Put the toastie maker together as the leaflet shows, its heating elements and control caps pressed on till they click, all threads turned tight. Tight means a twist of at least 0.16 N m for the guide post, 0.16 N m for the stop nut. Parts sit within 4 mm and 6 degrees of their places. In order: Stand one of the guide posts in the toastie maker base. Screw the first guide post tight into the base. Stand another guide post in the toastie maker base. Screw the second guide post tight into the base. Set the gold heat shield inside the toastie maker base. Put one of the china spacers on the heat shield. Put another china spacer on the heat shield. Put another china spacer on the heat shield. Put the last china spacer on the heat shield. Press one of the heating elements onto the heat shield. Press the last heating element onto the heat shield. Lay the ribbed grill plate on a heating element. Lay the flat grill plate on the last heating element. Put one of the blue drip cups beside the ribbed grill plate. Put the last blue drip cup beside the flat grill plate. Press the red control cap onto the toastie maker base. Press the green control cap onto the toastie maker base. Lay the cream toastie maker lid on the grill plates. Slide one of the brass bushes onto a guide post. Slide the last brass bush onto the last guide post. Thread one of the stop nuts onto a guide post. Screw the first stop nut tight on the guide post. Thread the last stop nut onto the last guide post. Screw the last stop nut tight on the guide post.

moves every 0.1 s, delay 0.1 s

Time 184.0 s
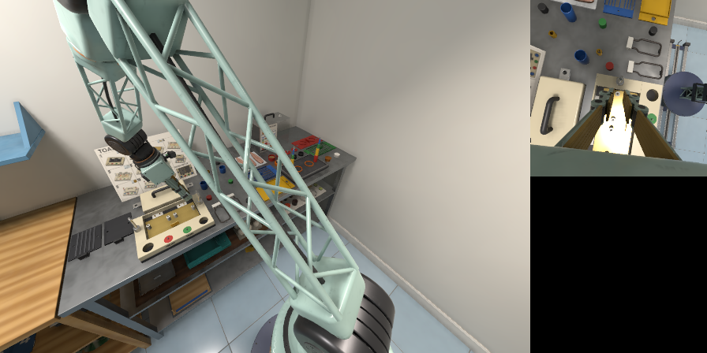C540 R405650397523596517562499422025e448481334

R530482517491474500500
R532492517491472500500
R531496517491472500500
R530499517492472501500
R529500517493473501500
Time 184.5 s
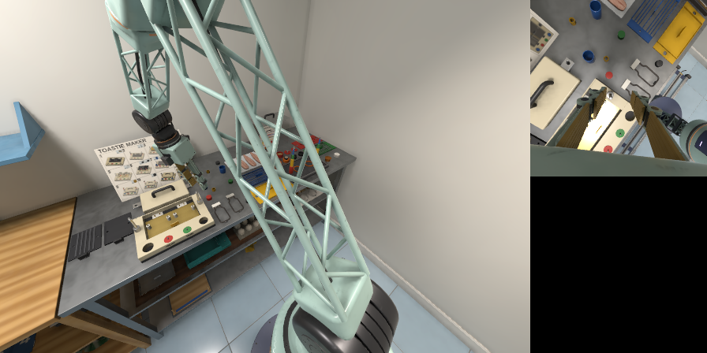C540 R420641405515598511591490460062e465473337

R529500516494473501500
R529500516494473502500
R530501516495474502500
R529502516495474502500
R528506516496474503500
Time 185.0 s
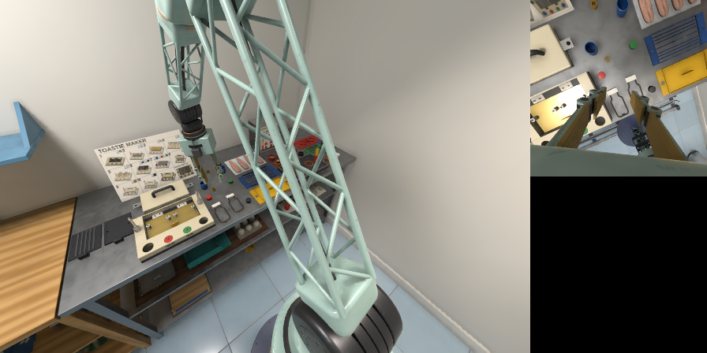C540 R437641414506600504599493514062e480471345

R528511516496474503500
R525518513497478503500
R516526509499484502500
R509533505500491501500
R503536501
